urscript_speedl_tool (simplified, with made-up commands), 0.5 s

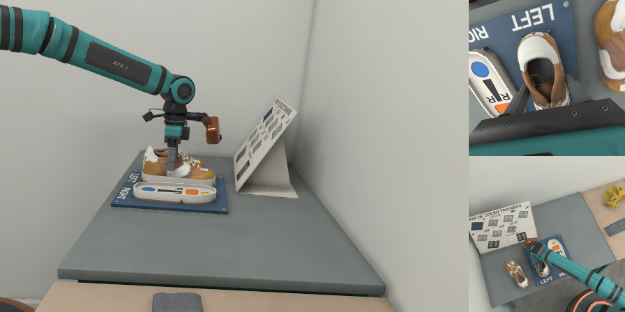R -157 326 1131, 0 100 1, -6 -1 100, 70. Camera 394, 2 24 97, 99 -10 0

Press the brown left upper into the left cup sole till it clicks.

speedl(in_tool([0.001, -0.001, -0.008, 0.00, 0.00, 0.00]), a=5)
rq_move(116)
